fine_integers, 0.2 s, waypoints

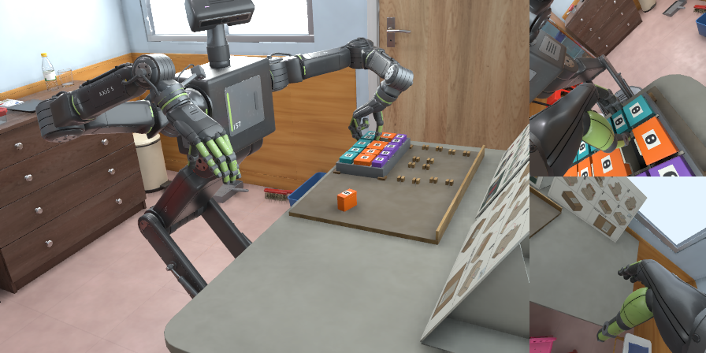R 377 -441 251, 0 0 -100, 100 0 0, 96, tips 15 -12 123, 21 106 124, 4 106 125, -13 107 122, -28 104 102. L 343 289 59, 2 -4 -100, 100 10 2, 39, tips 15 -20 125, 23 -73 125, 6 -74 125, -10 -43 56, -22 -42 51. Camera 1075 -1122 658, -58 70 -41, 79 60 -10
37692,-44148,25118,-22184,-22210,-16,9600,1493,-1203,12306,2112,10564,12424,394,10632,12532,-1255,10668,12163,-2815,10435,10223,34297,28863,5874,20862,22949,-249,3870,1502,-1965,12461,2335,-7301,12468,627,-7368,12543,-994,-4284,5601,-2200,-4185,5107

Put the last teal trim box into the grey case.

37687,-44146,25118,-22179,-22215,-22,9600,1492,-1200,12307,2113,10562,12425,393,10631,12533,-1256,10666,12164,-2816,10434,10224,34253,28820,6015,20860,22937,-241,4334,1502,-1665,12461,2335,-7801,12468,627,-7768,12543,-1003,-4306,5580,-2166,-4190,5120
